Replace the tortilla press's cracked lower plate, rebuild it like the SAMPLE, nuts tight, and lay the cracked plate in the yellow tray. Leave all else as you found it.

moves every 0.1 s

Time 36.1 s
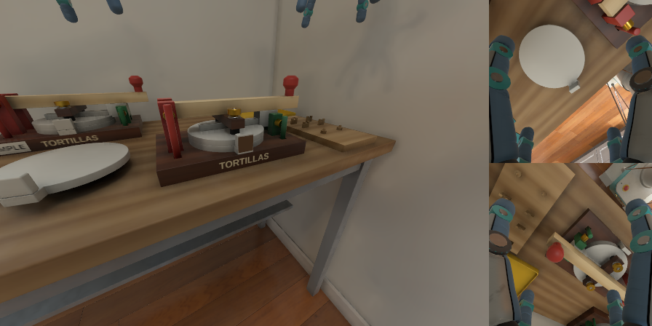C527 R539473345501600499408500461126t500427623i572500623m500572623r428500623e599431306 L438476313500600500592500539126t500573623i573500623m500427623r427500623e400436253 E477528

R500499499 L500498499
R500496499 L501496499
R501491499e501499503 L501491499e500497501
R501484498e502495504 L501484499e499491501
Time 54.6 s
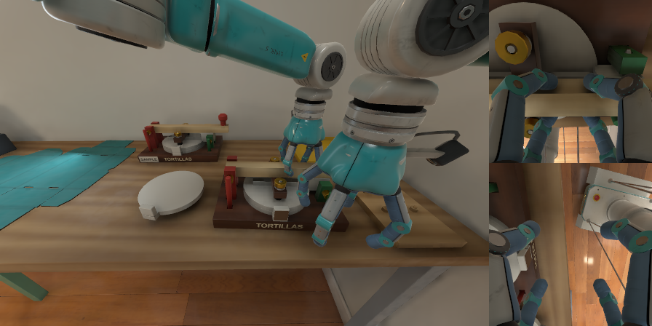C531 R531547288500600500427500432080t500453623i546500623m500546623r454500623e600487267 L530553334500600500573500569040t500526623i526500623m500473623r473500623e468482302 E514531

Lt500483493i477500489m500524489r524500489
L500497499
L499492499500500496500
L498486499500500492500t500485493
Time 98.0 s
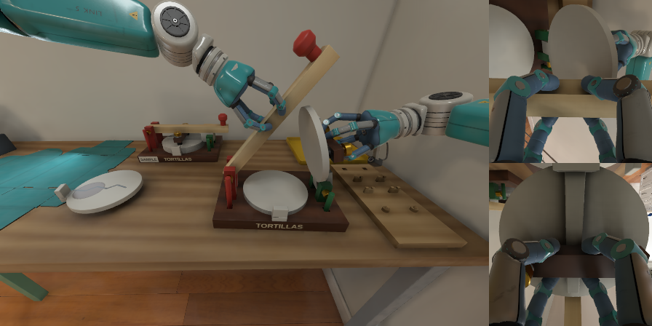C531 R544536332404528504477432430036t500476623i524500622m500526623r474500623e597510258 L512521334579561498545444570036t500524622i524500623m500474622r474500623e403478308 E514531

R497497499500500498500t499521490i475497487m493471484r532497481 L479487499500500484500
R493497499500500494500t499521490i475497487m493471484r532497481 L478489499499500483500
R488498499500500489500t499521490i475497487m493471484r532497481 L478490499499500483500
R485499499500500486500t499521489i475497487m493471484r532497481 L477491500500500483500
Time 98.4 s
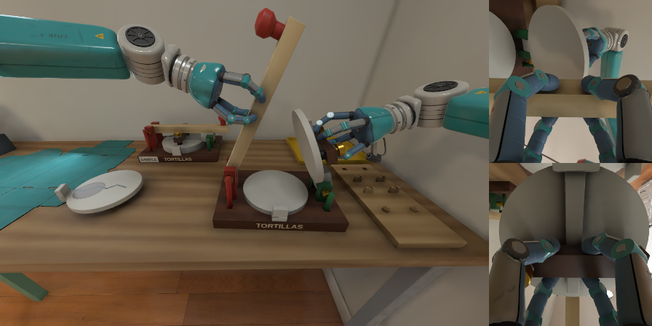C531 R541537333408540504469435430036t500476623i524500622m500526623r474500623e598509259 L502516334593536497528434570036t500524622i524500623m500474622r474500623e391491300 E514531

R484500499499500484500t499521489i475497487m493471484r532497481 L477493500500500483500
R483501499499500483500t499521490i475497487m493471484r532497481 L478495499500500484500
R483503500500500483500t499521490i475497487m493471484r532497481 L482496499500500487500
R484504500500500483500t499521490i475497487m493471484r532497481 L487496499500500491500
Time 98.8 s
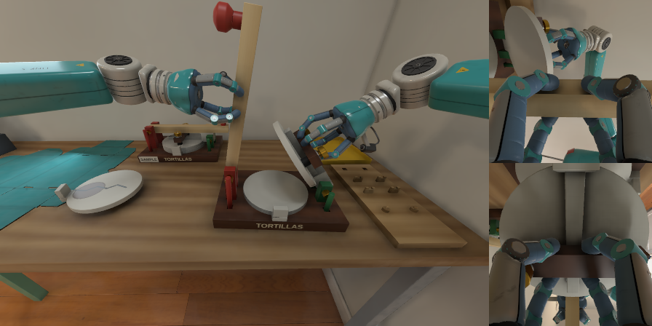C531 R534540333422562503453445431036t500476623i524500622m500526623r474500623e598503262 L493514335599515497513430570036t500524622i524500623m500474622r474500623e385505290 E514531

R484505499499500483500t499521489i475497487m493471484r532497481 L493497499500500495500
R485506499499500483500t499521489i475497487m493471484r532497481 L498498499500500498500
R486507499499500483500t499521489i475497487m493471484r532497481e485491511
R486507499499500483500t499521489i475497487m493471484r532497481e483491510 L500498498
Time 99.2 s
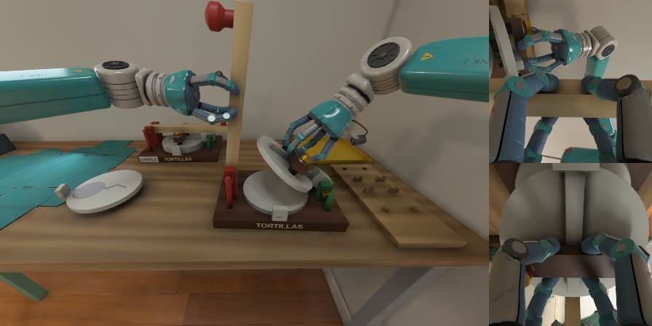C531 R528544333439579502442456431036t500476623i524500622m500526623r474500623e593498267 L492514335599512497511430570036t500524622i524500623m500474622r474500623e385508288 E514531

R487508499499500483500t499521490i475497487m493471484r532497481e480489512
R488509499500500483500t499521490i475497487m493471484r532497481e479488512
R489510499500500483500t499521489i475497487m493471484r532497481e477489511
R490511499500500483500t499521489i475497487m493471484r532497481e474490511
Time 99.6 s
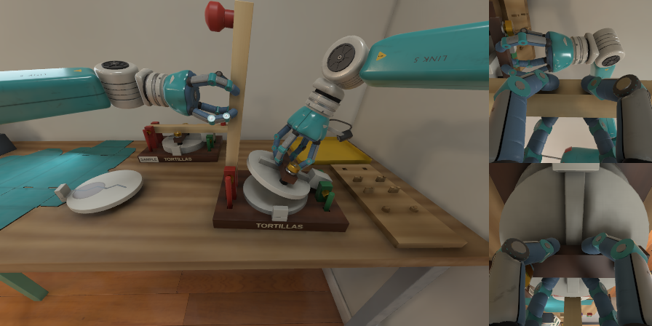C531 R523550333461592501432473432036t500476623i524500622m500526623r474500623e584493272 L492514335599512497511430570036t500524622i524500623m500474622r474500623e385508288 E514531

R490511499499500483500t499521489i475497487m493471484r532497481
R491512499499500483500t499521489i475497487m493471484r532497481
R493512499500500484500t499521489i475497487m493471484r532497481
R494512499500500484500t499521489i475497487m493471484r532497481
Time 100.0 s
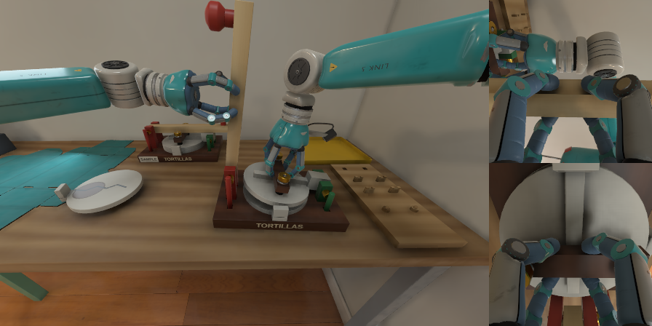C531 R520557333489599500427492432036t500476623i524500622m500526623r474500623e570490275 L492514335599512497511430570036t500524622i524500623m500474622r474500623e385508288 E514531

R496509499499500486500t499521490i475497487m493471485r532497481
R497506499500500490500t499521490i475497487m493471485r532497481
R499502498500500494500t499521489i475497487m493471484r532497481
Rt499521489i476497487m493471484r532497481
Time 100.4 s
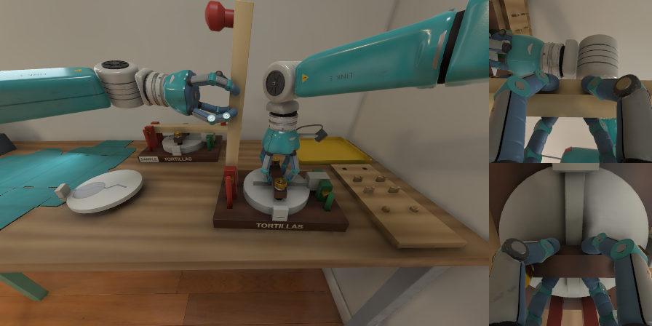C531 R519560333502600500427501432036t500476623i524500622m500526623r474500623e559490276 L492514335599512497511430570036t500524622i524500623m500474622r474500623e385508288 E514531

R500498499500500500500t499521489i475497487m493471484r532497481
Rt499521490i475497487m493471485r532497481
R500500498t499519491i478498489m497473486r529498484 Li471500484r529500485
Rt500509497i489499496m497487496r514499495 Lt500482491i473500485m499527486r527500486
Rt500499500i501500500m500501500r500500501 Lt500483492i474500486m499525487r526500487
Rt500498500i502500500m500502500r498500500 Lt500484493i475500487m499525488r525500488
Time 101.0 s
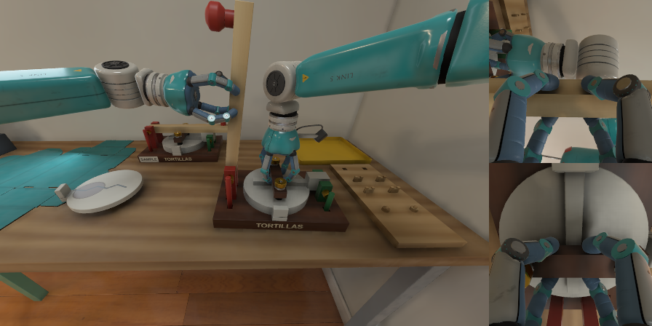C531 R519560334501600500427501432039t500475624i525500623m500528623r473500623e559490276 L492514335599512497511430570036t500524622i524500623m500474622r474500623e385508289 E514531

Rt500497500i503500500m500502500r498500500 Li476500487m499524488
Rt500497500i503500500m500503500r497500500 Li476500488r524500489
R500499499t500490500i510500500m500509500r491500500 Lt500485493m499523489
Rt500483499i516500500m500517499r483500499 Li477500488m499523489
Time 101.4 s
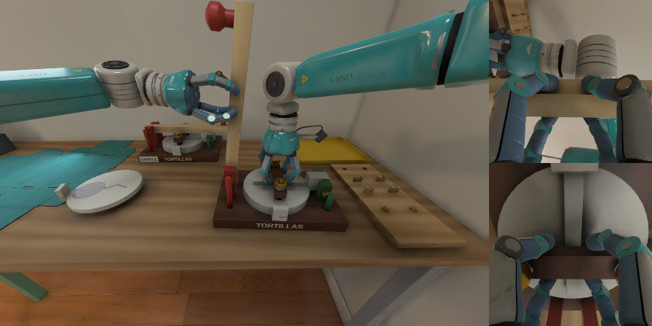C531 R519561333502600500427501432048t500470624i530500623m500531623r469500623e559490276 L492514335599512497511430570036t500524622i524500623m500474622r474500623e385508288 E514531

Rt500488499i512500500m500512500r488500500 Lm499523489r523500489
Rm500506500r494500500 Lm499523489
Rt500499500
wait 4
R500491499
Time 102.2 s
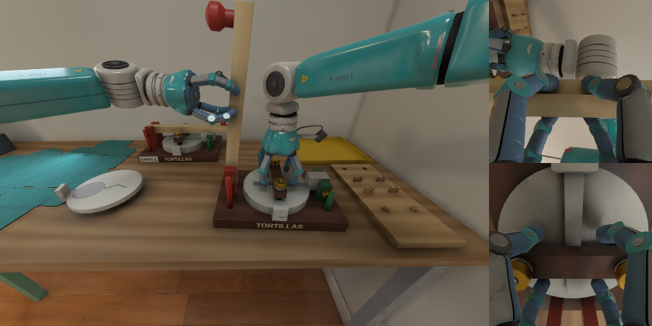C531 R519561333502600500427501432071t500458623i541500623m500542623r458500623e559490276 L492514335599512497511430570036t500524622i524500623m500474622r474500623e385508289 E514531

R500481499
R501473492 L503498499500500502500
R503470483 L509499499500500506500
R507474471 L517500498500500512500
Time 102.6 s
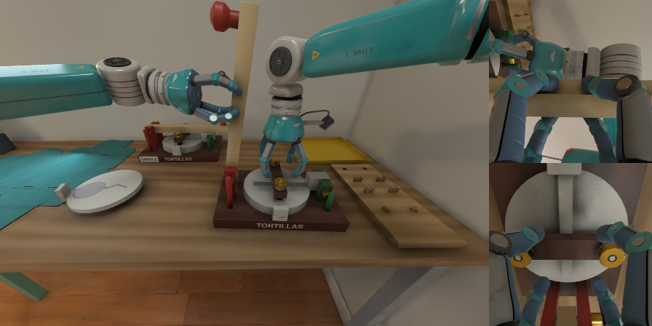C531 R520551330502600500427501432071t500458623i541500623m500542623r458500623e567485277 L494514335599517497514430570036t500524622i524500623m500474622r474500623e386505291 E514531

R510480458 L522501497501500515500
R513479454 L523502497501500517500
R516473457 L523503498501500517500
R517468464500500501500 L522505498501500517500
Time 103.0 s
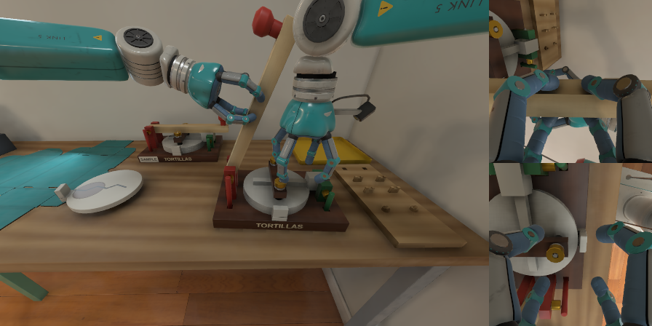C531 R526541312502600501427502432071t500458623i541500623m500542623r458500623e586480274 L504517334592540497531435570036t500524622i524500623m500474622r474500623e392490301 E514531

R518466471 L522508498500500518500e530462522
R516470478499500501500 L522509498500500518500e533465519
R512477484 L521510498501500518500e536469516
R506486490 L519512499501500518500e538475513
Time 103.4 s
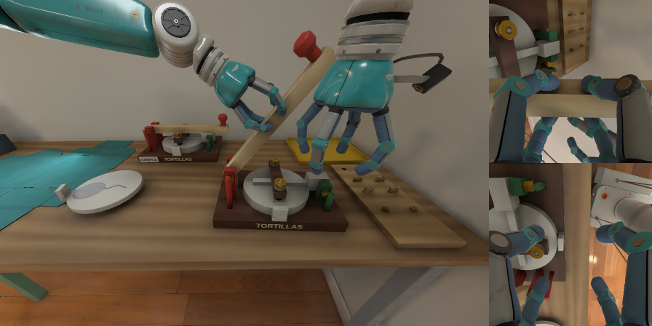C531 R532529302500600500426500432071t500458623i541500623m500542623r458500623e597474271 L514522334577563498547445569036t500524622i524500623m500474622r474500623e406475310 E514531

R502494496 L518513499501500517500e539480510
L518514498501500517500
L517516498501500518500
L516517499500500518500
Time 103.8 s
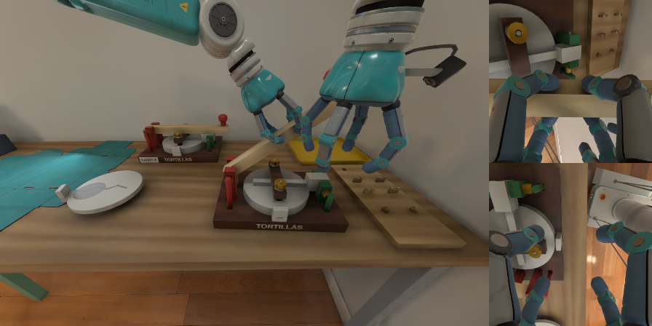C531 R533528302500600500426500432071t500458623i541500623m500542623r458500623e598474270 L522530334558582498560459569036t500524622i524500623m500474622r474500623e424468313 E514531

L514518499500500517500
L512519499501500517500
L511520499501500518500
L510521499501500518500
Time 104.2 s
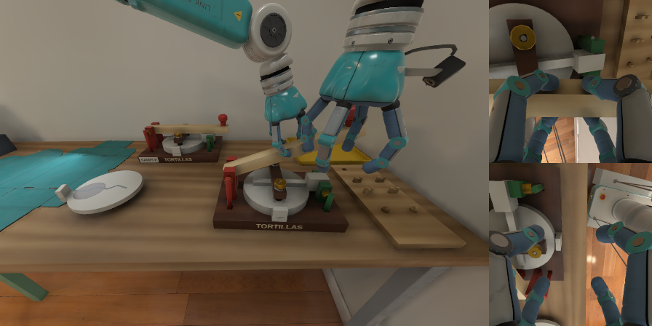C531 R533528302500600500426500432071t500458623i541500623m500542623r458500623e598474270 L527540334533594499569477569036t500524622i524500623m500474622r474500623e444468312 E514531

L509521499501500517500
L507521499501500516500
L506520499502500516500i477501489m499523489r523501490
L504516499501500513500i478501489m499523489r523501490
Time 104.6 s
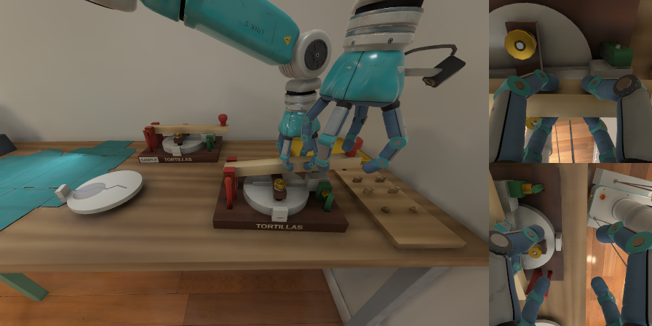C531 R533528302500600500426500432071t500458623i541500623m500542623r458500623e598474270 L530550334508600500572495569036t500524622i524500623m500474622r474500623e463474305 E514531

L502511499501500510500i477501489m499523489r523501490
L501506499i477501489m499523489
L500501499500500502500i477501489m499523489
Li477501489m499523489r523501490
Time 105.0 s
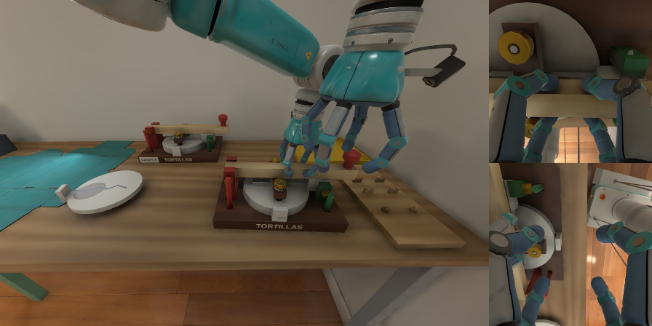C531 R533528302500600500427500432071t500458623i541500623m500542623r458500623e598474270 L530554334499600500572501569036t500524622i524500623m500474622r474500623e471478301 E514531

L500500499i477501489m499523489r523501490
R500499499 L500498499i477501489m499523489r523501490
Li477501489m499523489r523501490
Li477501489m499523489r523501490
Li477501489m499523489r523501490
Li477501489m498523489r523501490
Lt500492497i488500495m499512495r512500495
Lt500499500i499500500m500501500r501500500
L499499499t500501500i501500500m500499500r499500500
Lt500503500i502500500m500498500r498500500
Lt500503500i503500500m500497500r497500500
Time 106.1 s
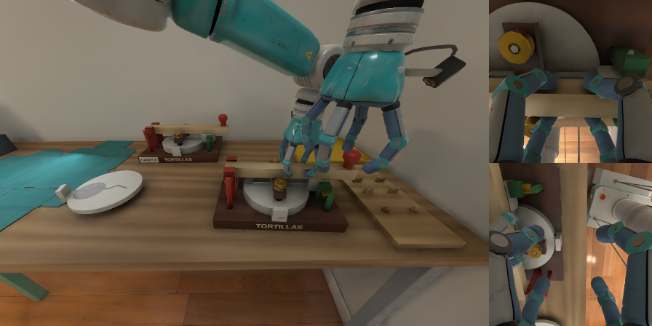C531 R533528302500600500426500432071t500458623i541500623m500542623r458500623e598474270 L530553334498600500572501569041t500526623i527500623m500472623r471500623e471478301 E514531

Lt500508500i509500500m500492500r493500500
Lt500512500i513500500m500489500r489500500
Lt500509500i509500500m500492500r493500500
Lm500496500
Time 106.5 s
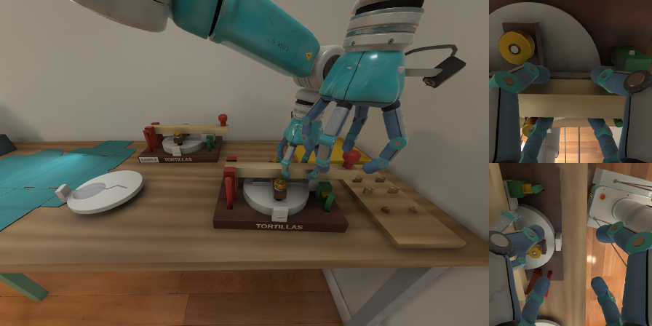C531 R533528302500600500426500432071t500458623i541500623m500542623r458500623e598474270 L530554334498600500572502569058t500536623i536500623m500464623r464500623e471478301 E514531

Li501500500
hold
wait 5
L500493499
L499485499500500499500
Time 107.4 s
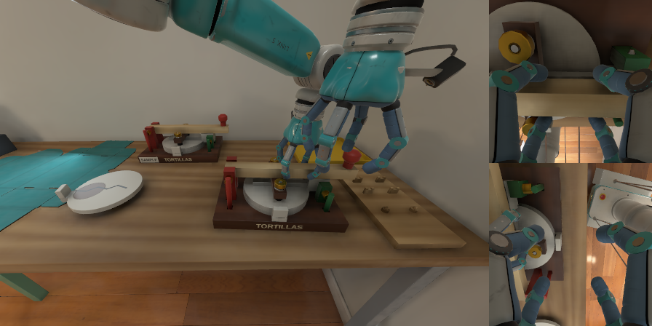C531 R533528302500600500427500432071t500458623i541500623m500542623r458500623e598474270 L530554334498600500572502569063t500538623i538500623m500462623r462500623e471477301 E514531

L495477502501501498500
L488473507501501498500
L477475513502502497500
L464482519502503497500
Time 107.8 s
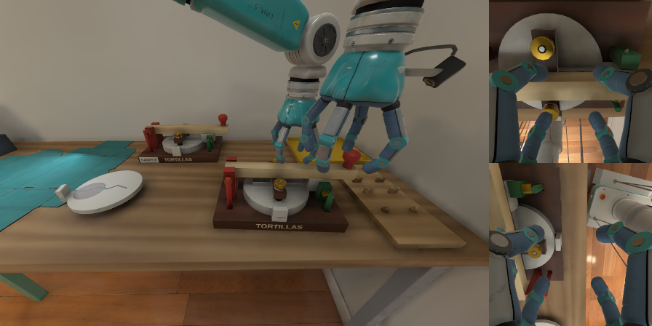C531 R533528302500600500427500432071t500458623i541500623m500542623r458500623e598474270 L525543337502600502574498567063t500538623i538500623m500462623r462500623e461468306 E514531

L455489520503503496500
L451494517503503496500
L448496512503504496500
L447498507503504497500
